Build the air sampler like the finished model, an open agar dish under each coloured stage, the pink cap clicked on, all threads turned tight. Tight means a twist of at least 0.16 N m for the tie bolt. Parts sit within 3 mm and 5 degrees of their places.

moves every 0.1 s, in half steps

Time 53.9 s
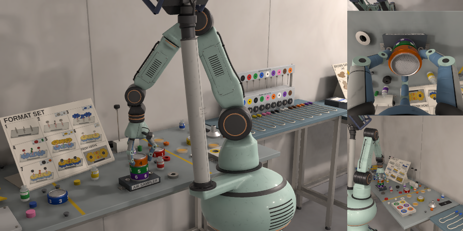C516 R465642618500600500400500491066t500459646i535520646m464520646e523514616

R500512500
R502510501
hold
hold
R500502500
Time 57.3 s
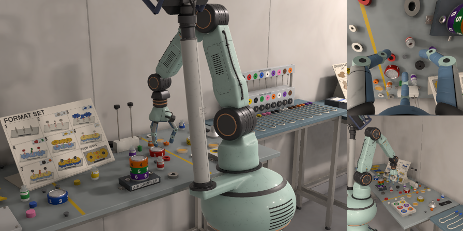C516 R487639660500600499400500491069t500457647i537521646m463521647e534513624

R546528591
R546530591
R546530591
R545534589
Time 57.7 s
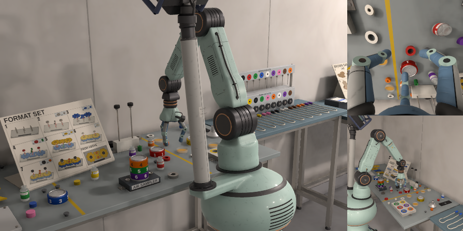C516 R497645680500600499400500491070t500457647i537521646m463521647e531517635

R545538587
R540546580
R534552569
R523544547
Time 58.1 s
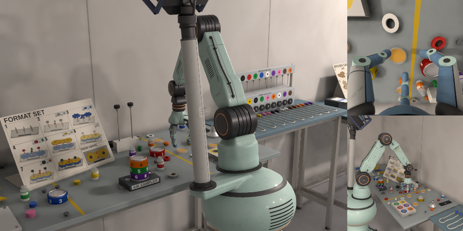C516 R506654697500600499400500491070t500457647i537521646m463521647e529524649

R514530528
R507516514
R504508506
hold
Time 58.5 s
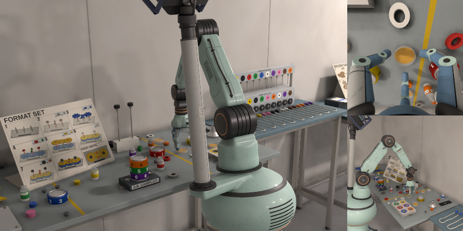C516 R508659701500600499400500491070t500457647i537521646m463521647e529527653

hold
hold
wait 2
R501510498
R502520496502500501500t500507499i495497500m506497499
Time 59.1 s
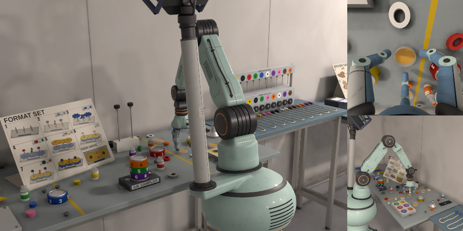C516 R508660701500600500400500491069t500458647i537521646m463521647e528527653

R502522496t500502499i498499500m502499499
R501518498t500505499i494496499m507496499
Rt500504500i496498500m504498500
Ri496498500
